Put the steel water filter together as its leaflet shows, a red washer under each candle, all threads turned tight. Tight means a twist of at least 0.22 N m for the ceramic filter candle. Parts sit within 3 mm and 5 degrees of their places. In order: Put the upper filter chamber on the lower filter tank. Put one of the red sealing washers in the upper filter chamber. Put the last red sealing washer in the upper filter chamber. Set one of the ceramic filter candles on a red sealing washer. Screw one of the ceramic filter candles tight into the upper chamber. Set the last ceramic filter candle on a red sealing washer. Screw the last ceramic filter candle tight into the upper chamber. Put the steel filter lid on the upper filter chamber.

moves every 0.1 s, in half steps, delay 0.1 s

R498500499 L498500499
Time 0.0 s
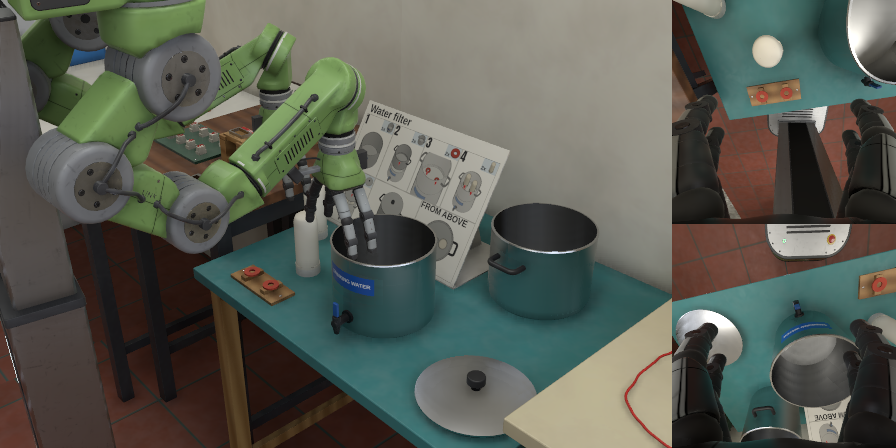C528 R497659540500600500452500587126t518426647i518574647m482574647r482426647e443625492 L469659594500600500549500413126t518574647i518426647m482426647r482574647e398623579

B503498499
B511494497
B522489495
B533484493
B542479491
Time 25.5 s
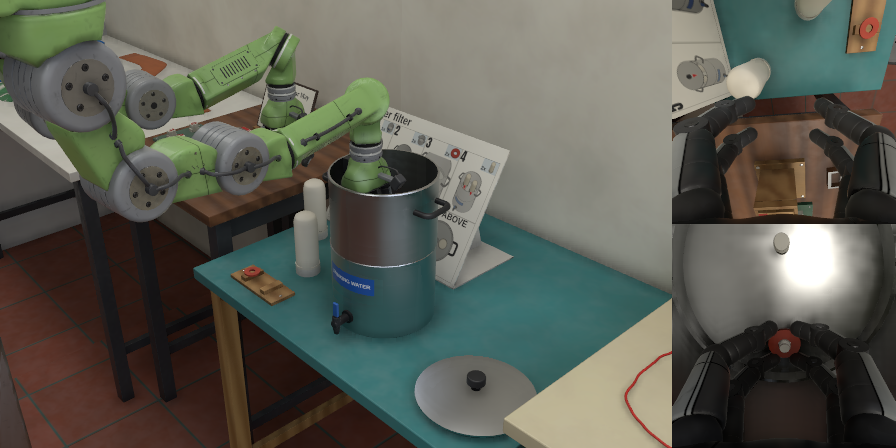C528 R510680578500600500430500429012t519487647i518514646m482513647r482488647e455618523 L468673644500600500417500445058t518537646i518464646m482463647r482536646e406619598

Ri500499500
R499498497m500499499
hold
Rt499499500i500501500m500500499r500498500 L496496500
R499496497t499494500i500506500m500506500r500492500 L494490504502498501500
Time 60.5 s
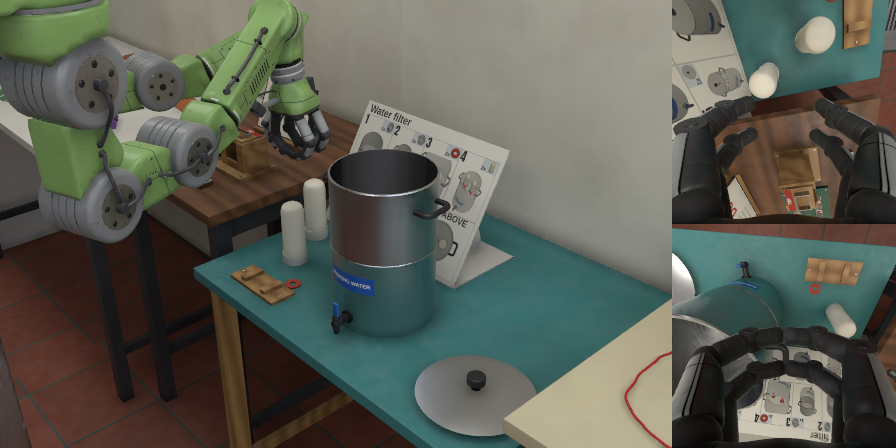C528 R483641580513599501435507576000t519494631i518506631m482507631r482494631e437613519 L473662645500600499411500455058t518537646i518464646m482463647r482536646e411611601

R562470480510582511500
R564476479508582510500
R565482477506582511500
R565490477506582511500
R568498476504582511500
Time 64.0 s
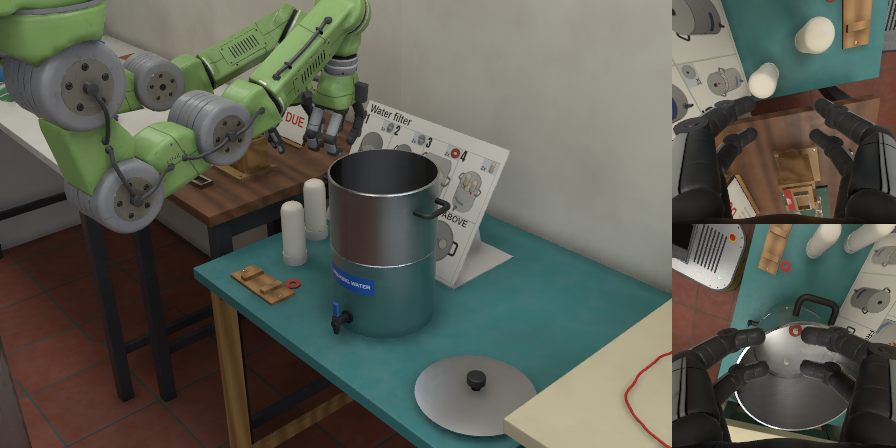C528 R493637575492599509544495590031t519477630i518523631m482523631r482477631e450603518 L473662645500600499411500455058t518537646i518464646m482463647r482536646e411611601

R426552524500462496500
R435566523500462496500
R445580519498462495500
R456588520500462496500
R468598518500462496500
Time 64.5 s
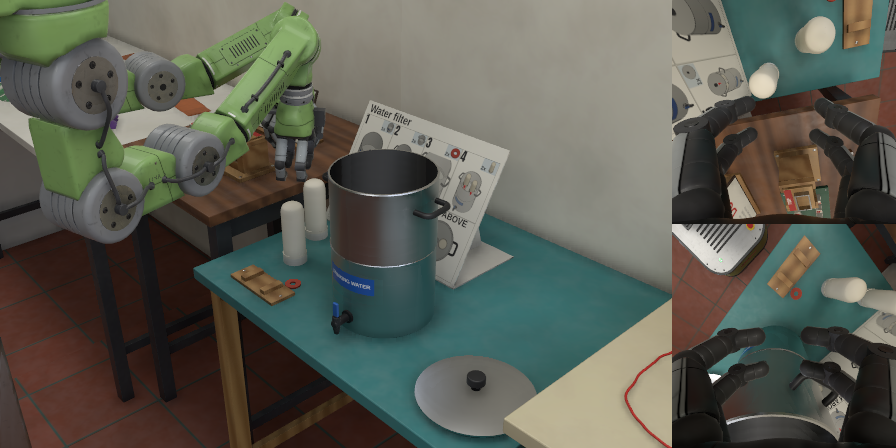C528 R476655582494600505509495599030t519477630i518523631m482523631r482477631e439616518 L473662645500600500411500455058t518537646i518464646m482463647r482536646e411611601

R477604516500462496500
R485608518500462496500
R492608518500462496500
R494604517502462496500
R496600518502462496500
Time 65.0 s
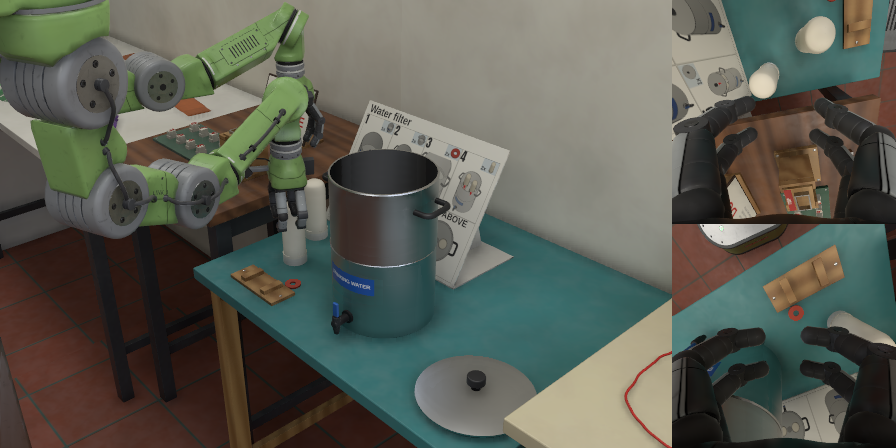C528 R471684587496600502473497596030t519477630i518523631m482523631r482477631e436630519 L473662645500600500411500455058t518537646i518464646m482463647r482536646e411611601

R499598522501462494500
R502592521501464494500
R503582519502468496500
R503568517502472496500
R503552512502478496500
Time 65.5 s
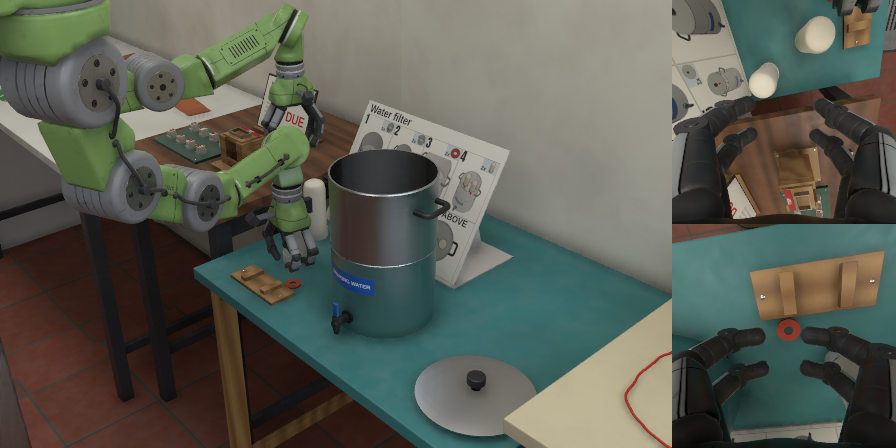C528 R471709593499600500443500582030t519477630i518523631m482523631r482477631e436635524 L473662645500600500411500455058t518537646i518464646m482463647r482536646e411611601

R503536508501486498500
R501518503
R501502498503498499500
Re507464510
hold
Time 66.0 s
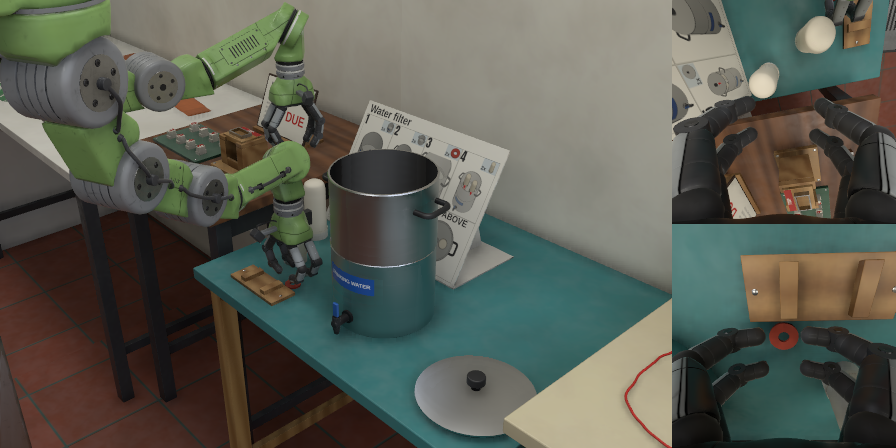C528 R472716595500600500436500577030t519477630i518523631m482523631r482477631e437634528 L473662645500600499411500455058t518537646i518464646m482463647r482536646e411611601

R501498498
hold
R502504501
R506512505
R507518503
R504522500
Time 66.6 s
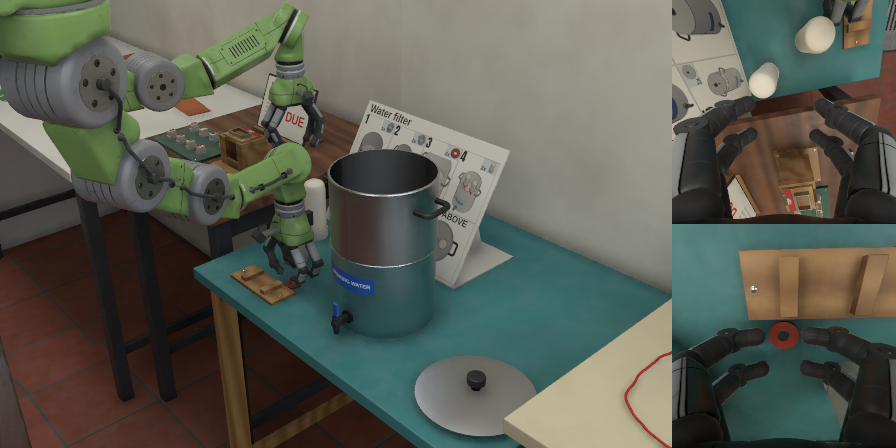C528 R472717596500600500436500577030t519477630i518523631m482523631r482477631e438634529 L473662645500600499411500455058t518537646i518464646m482463647r482536646e411611601

R499520497
R497514497
R501508498
R506502496
R511498494
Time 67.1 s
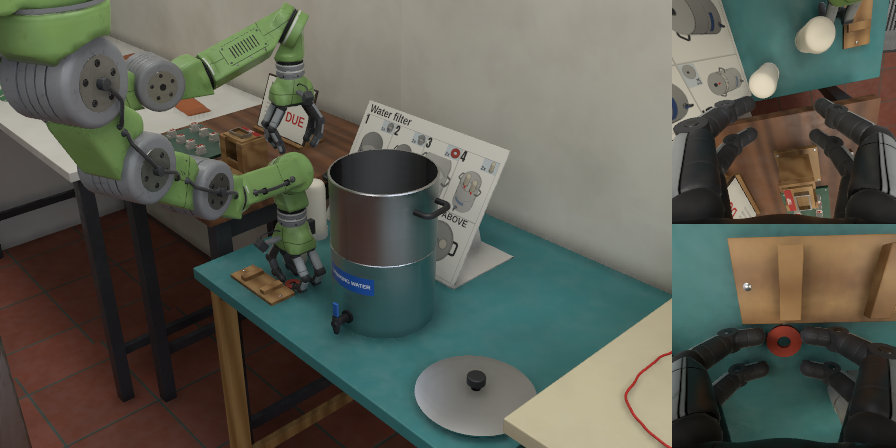C528 R473722596500600500436500577030t519477630i518523631m482523631r482477631e439633531 L473662645500600499411500455058t518537646i518464646m482463647r482536646e411611601

R516498494
R514498493
hold
R496498494
R488498492
